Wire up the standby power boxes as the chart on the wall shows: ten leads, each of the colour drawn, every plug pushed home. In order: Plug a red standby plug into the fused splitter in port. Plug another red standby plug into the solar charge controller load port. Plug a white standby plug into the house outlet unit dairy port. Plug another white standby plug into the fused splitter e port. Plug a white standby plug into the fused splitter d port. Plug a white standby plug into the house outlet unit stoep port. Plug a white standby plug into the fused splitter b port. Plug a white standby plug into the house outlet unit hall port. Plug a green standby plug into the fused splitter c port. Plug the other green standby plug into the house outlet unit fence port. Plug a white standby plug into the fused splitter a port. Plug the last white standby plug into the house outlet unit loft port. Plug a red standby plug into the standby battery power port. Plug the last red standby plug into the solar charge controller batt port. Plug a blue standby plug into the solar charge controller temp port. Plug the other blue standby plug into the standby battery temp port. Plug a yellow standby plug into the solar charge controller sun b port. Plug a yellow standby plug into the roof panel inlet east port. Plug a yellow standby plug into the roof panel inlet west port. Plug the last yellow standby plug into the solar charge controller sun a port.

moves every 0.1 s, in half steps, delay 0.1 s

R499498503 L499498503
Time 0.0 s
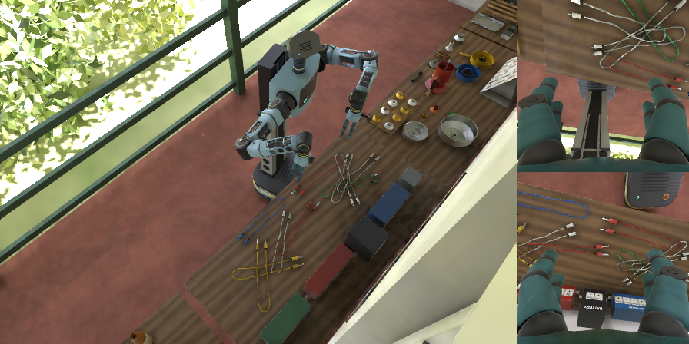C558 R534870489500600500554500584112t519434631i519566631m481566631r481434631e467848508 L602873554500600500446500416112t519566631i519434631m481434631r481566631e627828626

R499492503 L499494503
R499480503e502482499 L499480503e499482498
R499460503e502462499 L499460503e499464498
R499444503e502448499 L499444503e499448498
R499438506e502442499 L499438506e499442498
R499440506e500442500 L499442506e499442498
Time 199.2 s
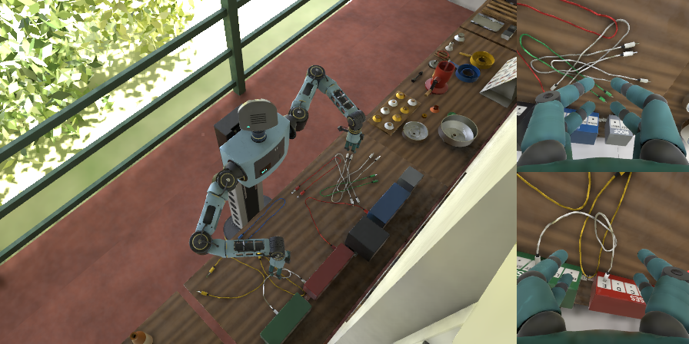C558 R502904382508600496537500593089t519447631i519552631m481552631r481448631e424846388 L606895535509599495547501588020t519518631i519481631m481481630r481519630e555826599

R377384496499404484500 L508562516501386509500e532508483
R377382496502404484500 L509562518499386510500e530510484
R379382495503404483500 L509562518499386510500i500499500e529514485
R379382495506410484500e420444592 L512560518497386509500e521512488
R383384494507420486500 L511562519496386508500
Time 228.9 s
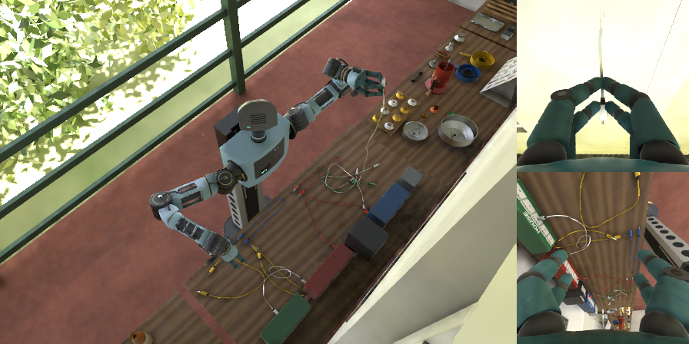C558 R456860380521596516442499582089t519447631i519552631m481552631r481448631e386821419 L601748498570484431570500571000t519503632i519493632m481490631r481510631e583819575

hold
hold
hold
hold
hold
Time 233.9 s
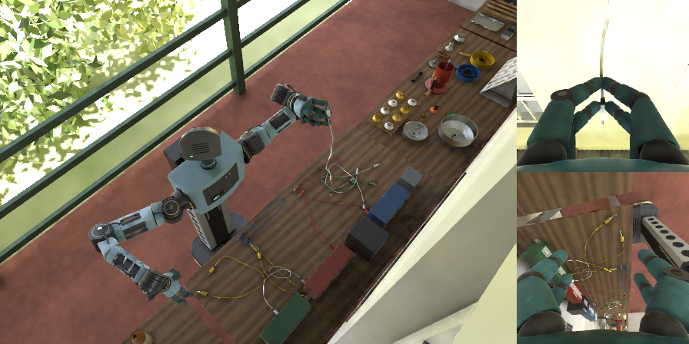C558 R404860347521596516442499581089t519447631i519552631m481552631r481448631e333821385 L547749465571485431570500571000t519503632i519493632m481490631r481510631e530819542

L444578456527500525500
L448604458537500533500
L458626463544500540500
L468636466546500544500
L473636460545500542500e512486471
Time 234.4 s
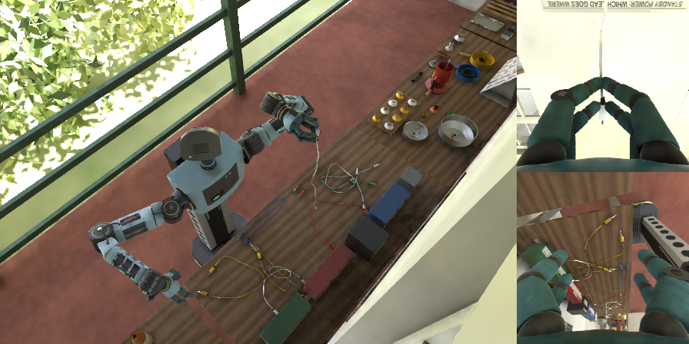C558 R403860347521596516442499581089t519447631i519552631m481552631r481448631e333821385 L537766456571510430570499571000t519503632i519493632m481490631r481510631e533814535

L475634449543500539500
L477628434538500535500
L476624422533502531500
L476620415530502530500
L475618413529502529500
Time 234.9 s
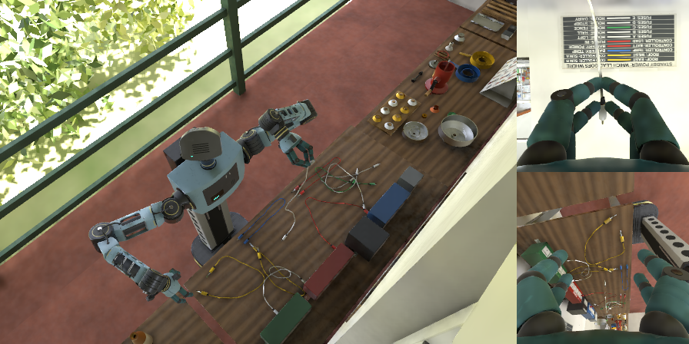C558 R403860347521596516442500581089t519447631i519552631m481552631r481448631e333822385 L532794444564547439570497571000t519503632i519493632m481490631r481510631e537812526

L470618416529500529500
L465620422530500530500
L456622431530500530500e514506413
L449624435528500532500e510510414
L445626440530502533500e505516415
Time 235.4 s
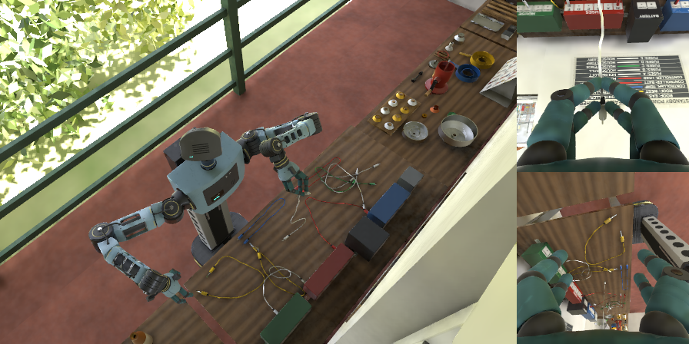C558 R403860347521596516442499581089t519447631i519552631m481552631r481448631e333822386 L525819427551570451571497570000t519503632i519493632m481490631r481510631e541812508

L445626443531502535500
L445626443533502535500
L445628443533500535500
L449630445533500535500
L454634449533500535500
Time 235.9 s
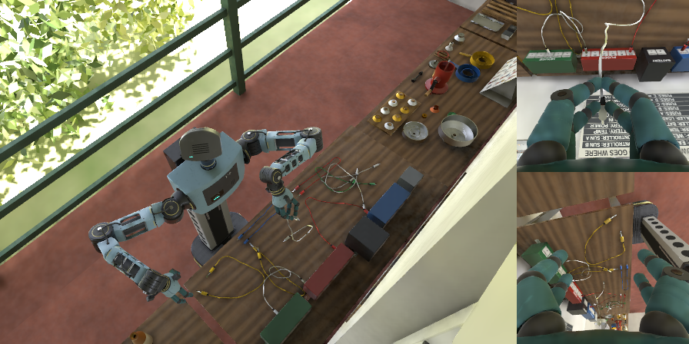C558 R403860347521596516442499581089t519447631i519552631m481552631r481448631e333821386 L514846415532590470572498570000t519503632i519493632m481490631r481510631e542817490

L465638456533502535500
L476642461531502535500e488568446
L487646466528500532500e487566456
L493648468525500529500
L497648471518500524500
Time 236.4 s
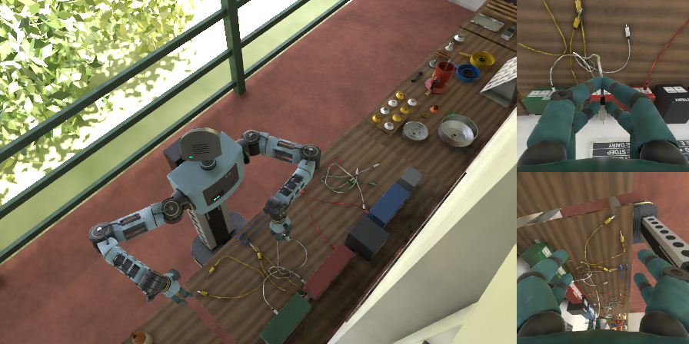C558 R403860347521596516442499581089t519447631i519552631m481552631r481448631e333821386 L507874406509599493572498569000t519503632i519493632m481490631r481510631e539829476

L503648472515500519500
L518646473
L540640473
L567630474
L586618474e482542488
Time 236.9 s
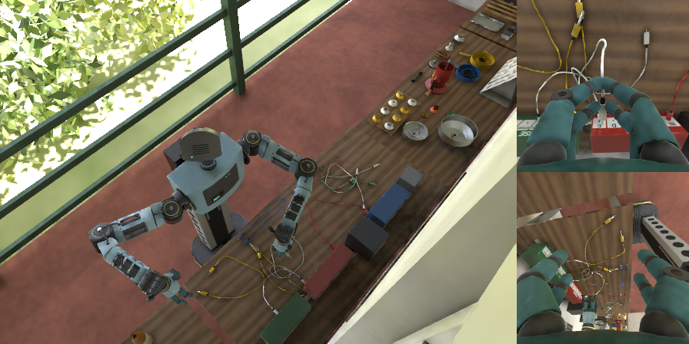C558 R403860347521596516442499581089t519447631i519552631m481552631r481448631e333822386 L507901400497600505572499569000t519503632i519493632m481490631r481510631e535844469

L594604468
L594592464
L581574460
L568558461
L548538468
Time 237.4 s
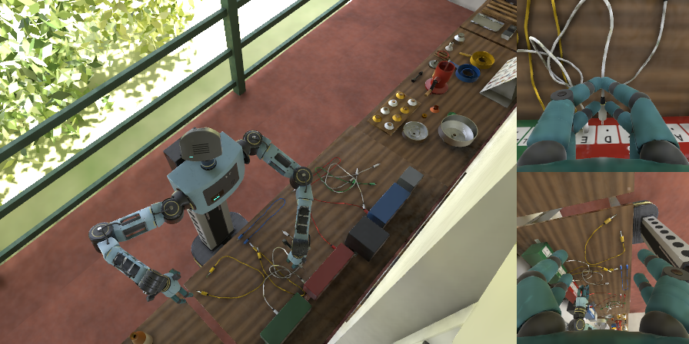C558 R403860347521596516442499581089t519447631i519552631m481552631r481448631e333821386 L524926392496600505572499569000t519503632i519493632m481490631r481510631e529852464

L533524478
L521512488
hold
hold
hold
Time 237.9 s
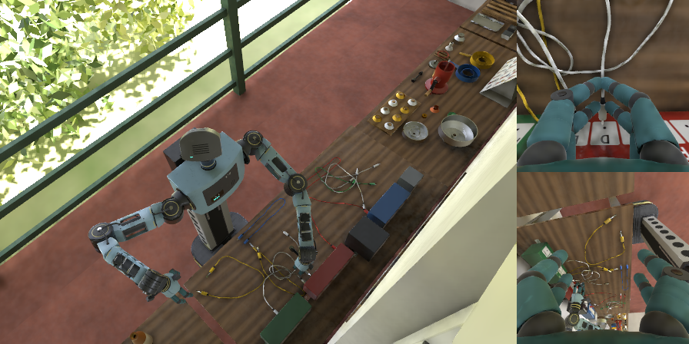C558 R403860347521596516442499581089t519447631i519552631m481552631r481448631e333821386 L531932387497600504572500569000t519503632i519493632m481490631r481510631e523854458

L501498502
hold
hold
hold
hold
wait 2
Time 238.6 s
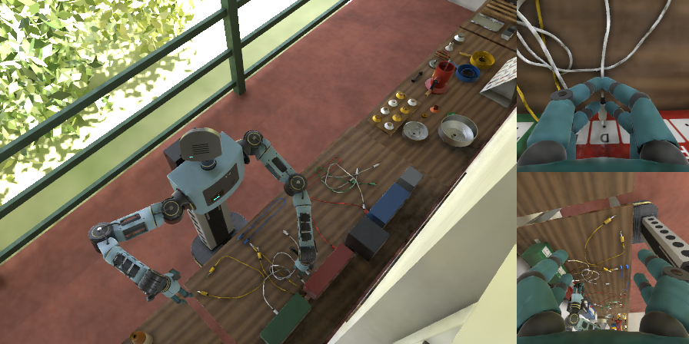C558 R403860347522596516442499581089t519447631i519552631m481552631r481448631e333821386 L531932387497600504572500569000t519503632i519493632m481490631r481510631e523854458

hold
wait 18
L501498502502496503500
L501496502504494507500
L503496501
L504496499502496503500
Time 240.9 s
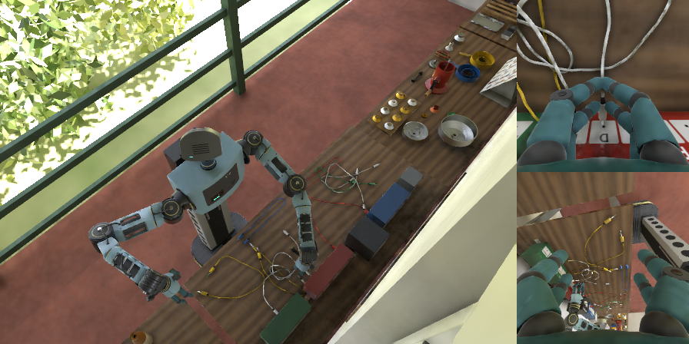C558 R403860347521596516442499581089t519447631i519552631m481552631r481448631e333821386 L532931387495600505571500571000t519503632i519493632m481490631r481510631e522854457

L506498498
L506498498
L508498497
L505498497
L503498498
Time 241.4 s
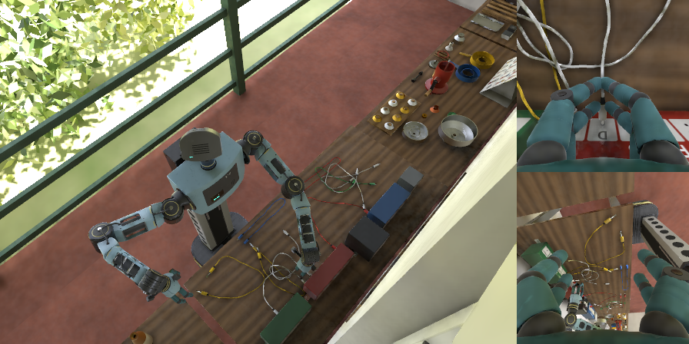C558 R403860347521596516442499581089t519447631i519552631m481552631r481448631e333821386 L533931386494600506570500571000t519503632i519493632m481490631r481510631e520854455

hold
hold
hold
hold
hold
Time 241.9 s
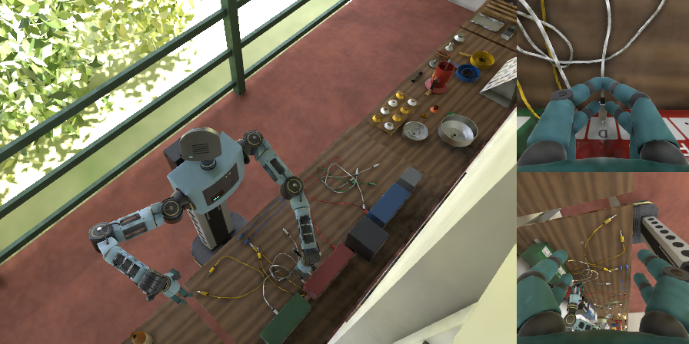C558 R403860347522596516442499581089t519447631i519552631m481552631r481448631e333821386 L533931386494600506570500572000t519503632i519493632m481490631r481510631e519854454

L504498499
L506498498
L507498496
L507500496
L508500497
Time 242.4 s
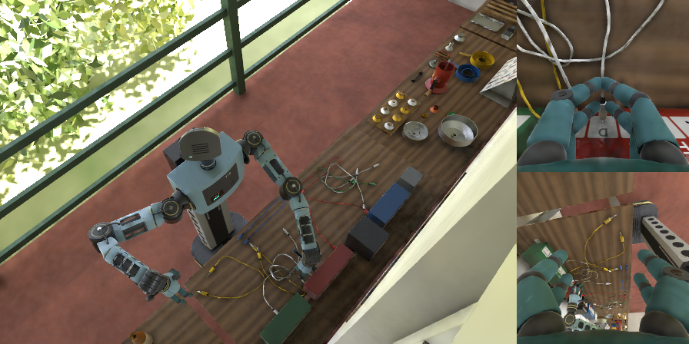C558 R403860347522596516442500581089t519447631i519552631m481552631r481448631e333821386 L534931385494600506570500571000t519503632i519493632m481490631r481510631e518854453

hold
L503498501
hold
hold
L501500502500500500500
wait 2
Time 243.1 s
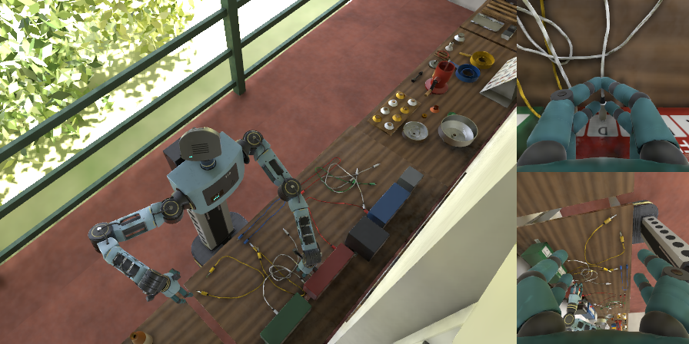C558 R403860347522596516442499581089t519447631i519552631m481552631r481448631e333821386 L534931385494600506570500571000t519503632i519493632m481490631r481510631e516854452

hold
hold
Lt500486491i500524486m500522489r500479489
Lt500499496i500508494m500509496r500492496
Lt500510499i500494498m500497500r500503500
Lt500512500i500490499m500495500r500505500
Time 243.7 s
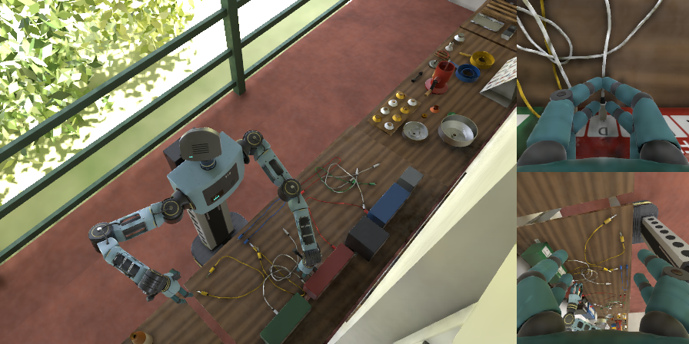C558 R403860347522596516442499581089t519447631i519552631m481552631r481448631e333821386 L534931385494600506570500571000t519506631i519494631m481489631r481512631e516854451

L501498502m500494500r500505501
Lm500496500
Lm500499500r500501500
hold
hold
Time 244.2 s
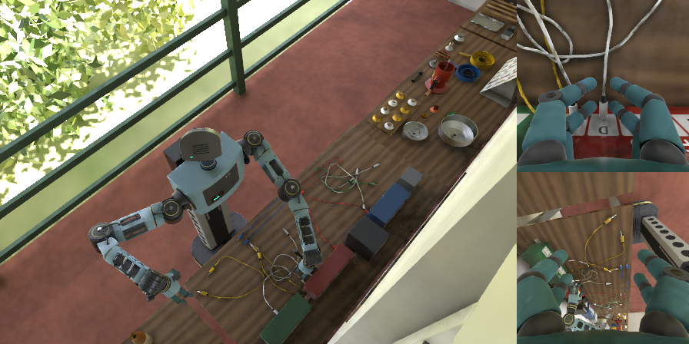C558 R403860347522596516442499581089t519447631i519552631m481552631r481448631e333821386 L534931384494600506570500571016t519516631i519484631m481484631r481516631e516854451

L501500504
L501504504496500493500
L501510504489500488500
L499510506487500487500
hold
hold
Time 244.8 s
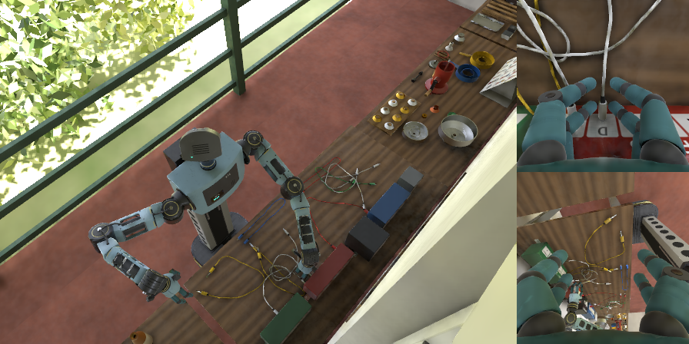C558 R403860347522596516442499581089t519447631i519552631m481552631r481448631e333821386 L535932384499600502570499571017t519516631i519484631m481484631r481516631e520854455

hold
hold
hold
L499498503
hold
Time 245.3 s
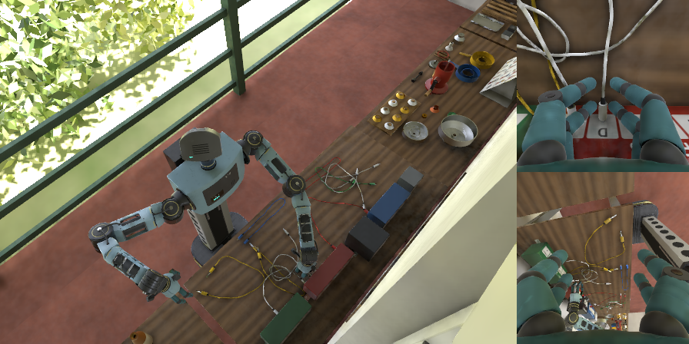C558 R403860347522596516442499581089t519447631i519552631m481552631r481448631e333821386 L535933384500600500570500571017t519516631i519484631m481484631r481516631e522855457

L501496504
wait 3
Lt500497500i500503500m500503500r500497500
Lt500495500i500504500m500505500r500495500
Li500504500
Lt500495500i500504500m500505500r500495500
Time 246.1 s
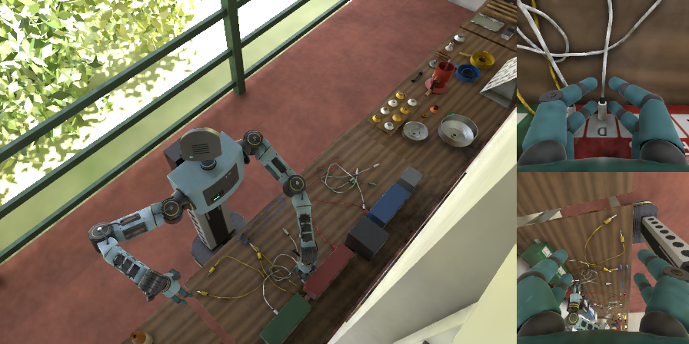C558 R403860347522596516442499581089t519447631i519552631m481552631r481448631e333821386 L535933384500600500570500571012t519514631i519486631m481486631r481514631e522855457

Lt500495500i500504500m500499500r500501500
Lt500495500i500504500
Lt500495500i500504500
Lt500495500i500504501
Lt500494500i500505500m500501500
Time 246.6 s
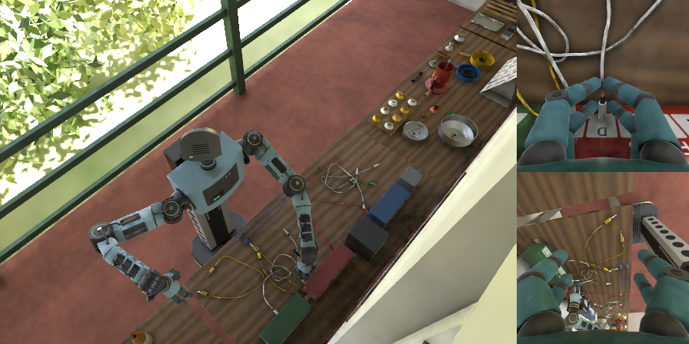C558 R403860347522596516442499581089t519447631i519552631m481552631r481448631e333821386 L535932385500600500570500571002t519508631i519490631m481486632r481514631e522855457

Lt500493499i500507499
Lt500493497i500508497m500506498r500495498
Lt500484492i500522489m500520492r500481492
Lt500476486i500533479m500531483r500470484
Lt499473482i500537474m500534478r500467479
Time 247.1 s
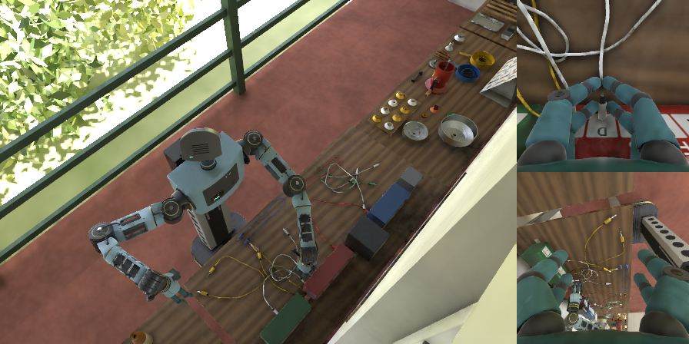C558 R403860347522596516442499581089t519447631i519552631m481552631r481448631e333821386 L535933384500600500570500571000t519507633i519490633m481488631r481511630e522855457

Lt499473483m500533479
Lr500468480
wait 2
L503500501
L506500498
L510500493
L513498491
